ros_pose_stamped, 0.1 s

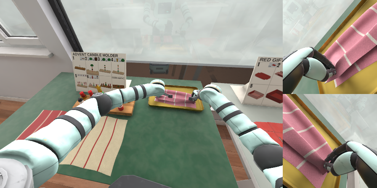R 676 -175 38, 4 0 -100, 100 7 4, 0, tips 14 38 102, 17 49 105, 3 47 104. L 660 54 37, 3 0 -100, -100 -7 -3, 0, tips 13 -38 102, 15 -48 105, 3 -47 105. Base. Head 15 38. Camera 156 22 587, 66 21 -72, 26 -97 -4
right_pose: {position: {x: 0.6756, y: -0.1746, z: 0.0375}, orientation: {x: 0.682, y: 0.731, z: 0.014, w: 0.012}}
right_gripper: {position: 0.0000}
right_thumb: {thumb_x: 0.0137, thumb_y: 0.0384, thumb_z: 0.1018}
right_index: {index_x: 0.0174, index_y: 0.0490, index_z: 0.1047}
right_middle: {middle_x: 0.0030, middle_y: 0.0465, middle_z: 0.1036}
left_pose: {position: {x: 0.6600, y: 0.0538, z: 0.0368}, orientation: {x: -0.730, y: 0.683, z: -0.008, w: 0.010}}
left_gripper: {position: 0.0000}
left_thumb: {thumb_x: 0.0132, thumb_y: -0.0381, thumb_z: 0.1024}
left_index: {index_x: 0.0155, index_y: -0.0484, index_z: 0.1047}
left_middle: {middle_x: 0.0031, middle_y: -0.0473, middle_z: 0.1047}
base: {forward: 0.0000, left: 0.0000, turn_left: 0.000}
head: {pan: 0.263, tilt: 0.662}

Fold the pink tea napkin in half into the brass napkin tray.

right_pose: {position: {x: 0.6715, y: -0.1754, z: 0.0316}, orientation: {x: 0.682, y: 0.731, z: 0.003, w: 0.004}}
right_thumb: {thumb_x: 0.0157, thumb_y: 0.0560, thumb_z: 0.0928}
right_index: {index_x: 0.0164, index_y: 0.0337, index_z: 0.0982}
right_middle: {middle_x: 0.0038, middle_y: 0.0415, middle_z: 0.1015}
left_pose: {position: {x: 0.6560, y: 0.0529, z: 0.0309}, orientation: {x: -0.730, y: 0.683, z: -0.003, w: 0.002}}
left_thumb: {thumb_x: 0.0161, thumb_y: -0.0573, thumb_z: 0.0922}
left_index: {index_x: 0.0166, index_y: -0.0327, index_z: 0.0977}
left_middle: {middle_x: 0.0037, middle_y: -0.0395, middle_z: 0.1007}
base: {forward: 0.0001, left: 0.0000, turn_left: 0.000}
head: {pan: 0.265, tilt: 0.662}
